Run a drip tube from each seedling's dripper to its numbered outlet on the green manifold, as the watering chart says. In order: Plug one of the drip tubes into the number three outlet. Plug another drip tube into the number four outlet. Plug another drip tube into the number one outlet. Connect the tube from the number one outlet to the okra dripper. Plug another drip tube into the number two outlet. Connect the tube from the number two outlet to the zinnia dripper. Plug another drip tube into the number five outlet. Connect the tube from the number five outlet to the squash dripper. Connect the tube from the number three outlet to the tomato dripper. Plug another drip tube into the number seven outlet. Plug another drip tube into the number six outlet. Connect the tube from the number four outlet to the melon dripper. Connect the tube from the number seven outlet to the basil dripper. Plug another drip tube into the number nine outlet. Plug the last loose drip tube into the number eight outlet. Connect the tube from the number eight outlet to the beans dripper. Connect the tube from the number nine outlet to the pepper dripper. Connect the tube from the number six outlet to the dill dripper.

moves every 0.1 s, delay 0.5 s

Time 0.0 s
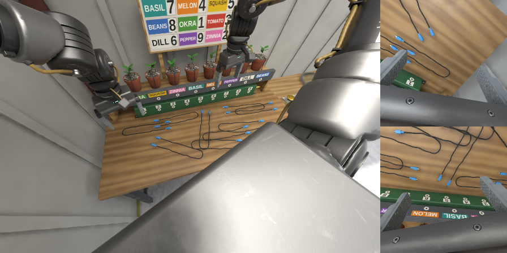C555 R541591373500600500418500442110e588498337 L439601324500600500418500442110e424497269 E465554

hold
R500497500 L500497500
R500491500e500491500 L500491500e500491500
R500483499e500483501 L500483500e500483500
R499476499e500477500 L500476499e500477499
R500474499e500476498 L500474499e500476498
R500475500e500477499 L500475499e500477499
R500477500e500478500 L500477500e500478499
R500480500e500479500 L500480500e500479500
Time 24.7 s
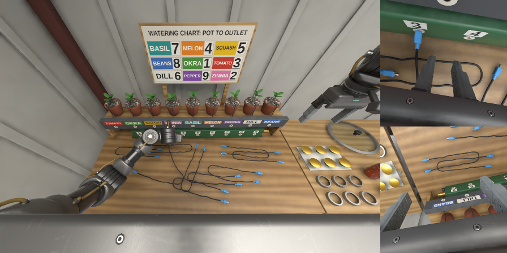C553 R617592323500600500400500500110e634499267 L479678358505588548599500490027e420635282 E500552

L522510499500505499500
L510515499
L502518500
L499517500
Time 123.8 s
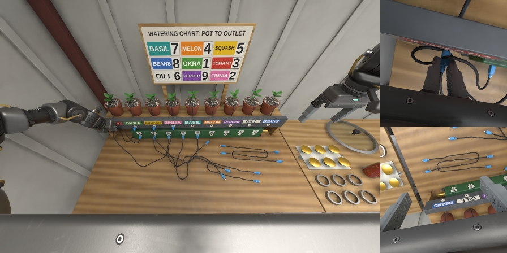C552 R616591324500600501400500499110e633499270 L378666370499592539600500501012e363565297 E500552

L500501528
L500501529
R498503509 L499502528
hold
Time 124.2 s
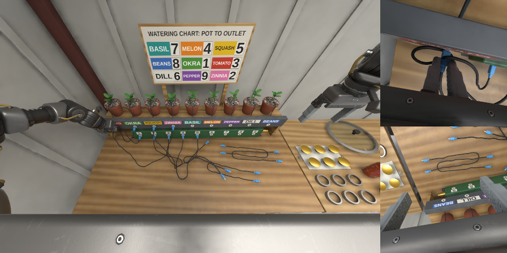C552 R616591324500600501400500499110e633499270 L378666369499592538600501502012e363565297 E500552

hold
R498502509
hold
hold
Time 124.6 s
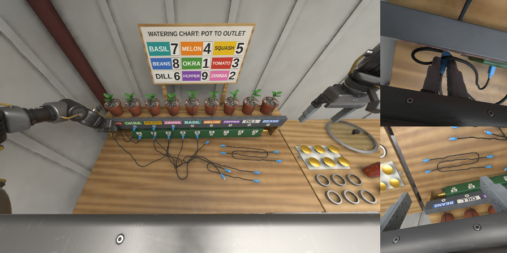C552 R616591324500600501400500499110e633499270 L378665370499593538600501501012e363565298 E500552

hold
L500501520
L500501512
L500500505
L500500500
L501500499503500499500
R500500500 L500499499
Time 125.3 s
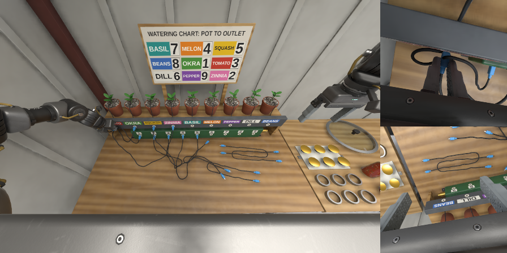C552 R616591324500600501400500499110e633499271 L378665370499593538600501501012e363565298 E500552

R500500500 L500499499
hold
L500499498
L500499495
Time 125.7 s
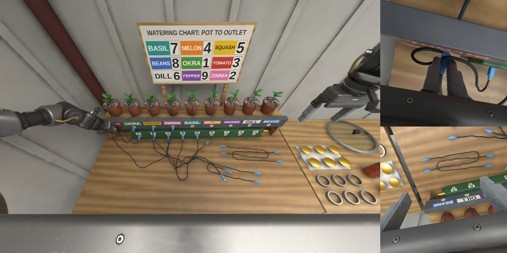C553 R616592324500600500400500499110e634498268 L379665367499591542600501502012e361565291 E500552

L500499492
L500499487
L500499483
R501499496 L500499480
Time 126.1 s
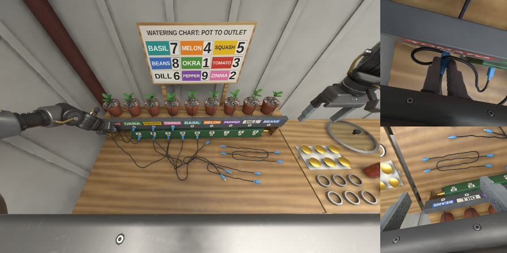C553 R616592324500600500400500499110e633498268 L378665367499590543600500502012e360565290 E500552

L500499479
R501499495 L501497492
hold
hold
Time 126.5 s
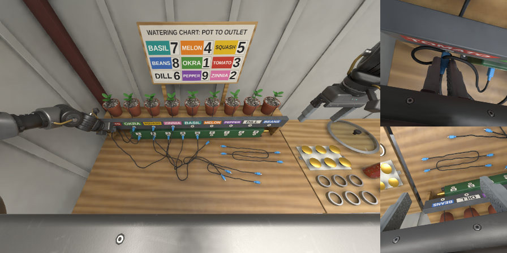C553 R616592324500600500400500499110e634498267 L379665366499590544600500502012e359565288 E500552

R501501503 L501502503
hold
R500499498 L500499498
hold
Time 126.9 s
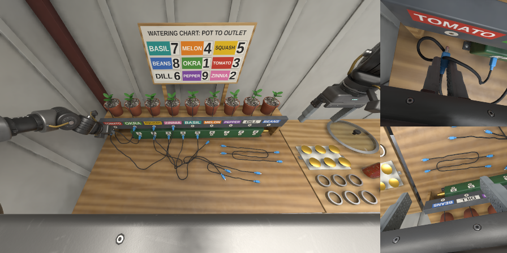C553 R616592324500600500400500499110e633498269 L379665362499590543600500502012e357565287 E500552

hold
hold
L500503500
L500506500
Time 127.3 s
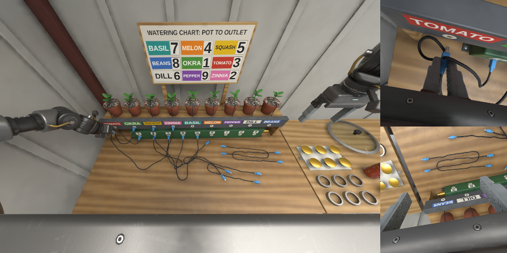C553 R616592324500600500400500499110e634498267 L379665361499590543600500502012e357565286 E500552

L500509500
L500509501
L500507503
L500504504
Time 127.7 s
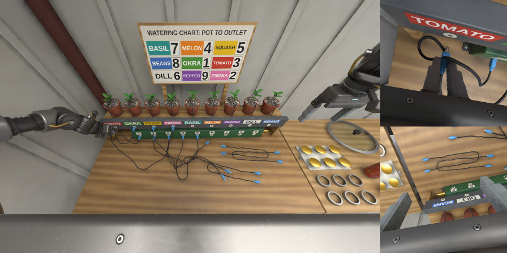C553 R616592324500600500400500499110e634498268 L379665361499590543600500502012e357565287 E500552

L500500506
L500497505
L500493503e501494503
L500490502
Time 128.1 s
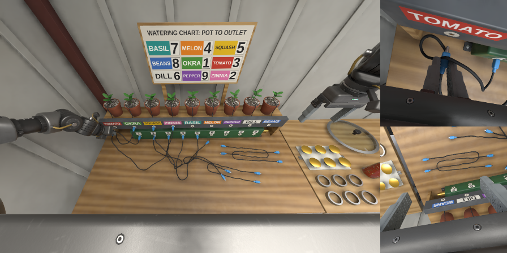C553 R616592324500600500400500499110e634498268 L379669362499590543600500502012e358567288 E500552

L500490500
L500492499
hold
L500498501
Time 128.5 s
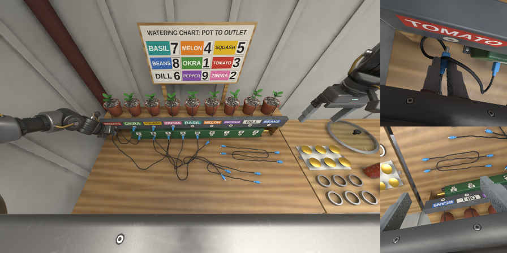C553 R616592324500600500400500499110e634498268 L379669363499590543600500502012e359567289 E500552

hold
hold
L500500502
L500500503
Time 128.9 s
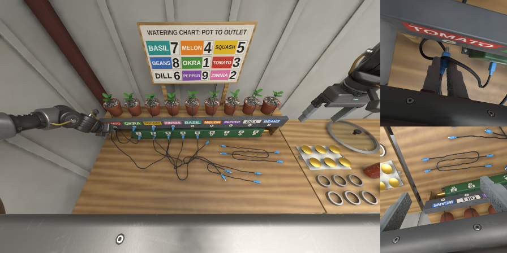C553 R616591324500600500400500499110e633498268 L379665364499590543600500502012e359564289 E500552

L500499507
L500499510
L500500511
L500499515
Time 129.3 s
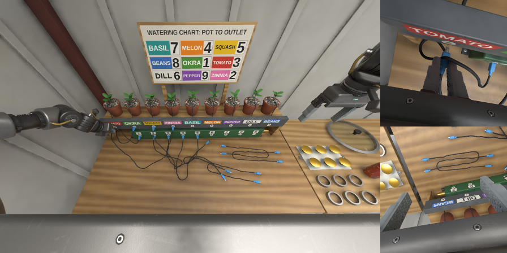C553 R616591324500600500400500499110e633498268 L379665364499590543600500502012e359564289 E500552

L500499520
L501500523
R500502505 L501500524
L502500525
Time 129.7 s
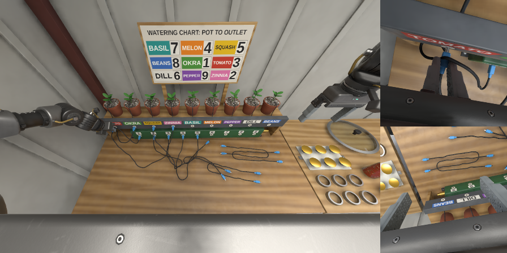C553 R616591324500600500400500499110e633498268 L378665366499591542600500502012e360564291 E500552

R500502506
hold
hold
hold
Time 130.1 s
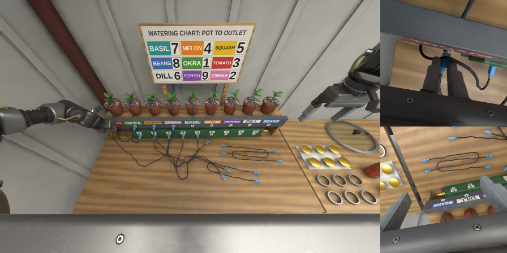C552 R616591324500600501400500499110e633498270 L378665369499592539600500502013e362565296 E500552

L502500519
L502500513
R499502508 L502499507
R499502506 L502499502504500499510
